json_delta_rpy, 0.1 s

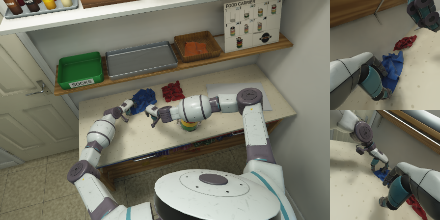R 751 28 925, 16 6 -99, 92 37 17, 42, tips 21 27 153, 30 89 155, 6 90 155. L 926 145 836, 26 -21 -94, -72 60 -34, 44, tips 21 -23 154, 29 -87 154, 6 -88 154. Base. Camera 19 109 2036, 56 -14 -81, -27 -96 -2

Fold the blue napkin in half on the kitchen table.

{"left": {"position": {"x": 1.0, "y": 0.1, "z": -0.8}, "rotation": {"roll": 1.2, "pitch": 1.6, "yaw": 1.8}, "grip": 0.31, "thumb": {"thumb_x": 0.5, "thumb_y": -1.3, "thumb_z": -0.4}}}
